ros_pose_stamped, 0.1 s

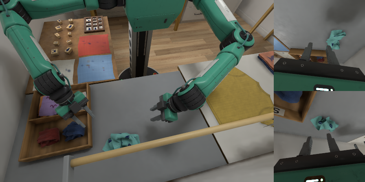R 601 -433 175, 46 35 -82, -61 80 0, 43. L 634 -141 156, -14 -51 -85, 97 -25 -2, 40. Base. Camera 826 -283 719, -50 15 -85, 24 97 3
right_pose: {position: {x: 0.6013, y: -0.4330, z: 0.1747}, orientation: {x: -0.305, y: 0.903, z: 0.096, w: 0.286}}
right_gripper: {position: 0.0428}
left_pose: {position: {x: 0.6342, y: -0.1408, z: 0.1560}, orientation: {x: 0.759, y: 0.591, z: -0.221, w: 0.161}}
left_gripper: {position: 0.0401}
base: {forward: 0.0000, left: 0.0000, turn_left: 0.000}

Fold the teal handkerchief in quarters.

right_pose: {position: {x: 0.6324, y: -0.4114, z: 0.1640}, orientation: {x: -0.344, y: 0.886, z: 0.110, w: 0.290}}
left_pose: {position: {x: 0.6597, y: -0.1723, z: 0.1463}, orientation: {x: 0.718, y: 0.627, z: -0.231, w: 0.193}}
